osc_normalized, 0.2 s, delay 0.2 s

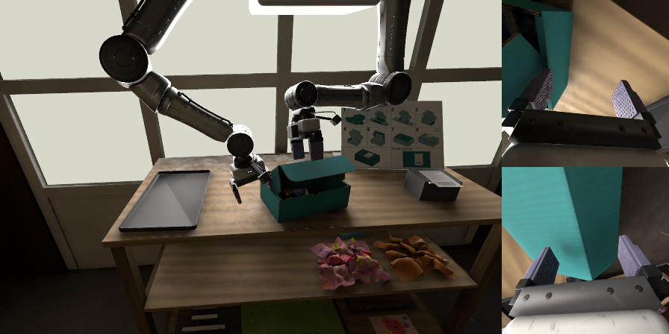R -98 9 192, -34 -6 -94, -92 -18 35, 94. L -93 170 83, 4 -21 -98, -19 96 -21, 94. Base. Camera -750 259 480, 90 -11 -43, -13 -99 -2

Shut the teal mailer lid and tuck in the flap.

[-0.013, -0.002, -0.078, 0.014, -0.129, 0.000, -0.78, 0.000, 0.000, 0.000, 0.000, 0.000, 0.000, -1.00, 0.000, 0.000, 0.000]
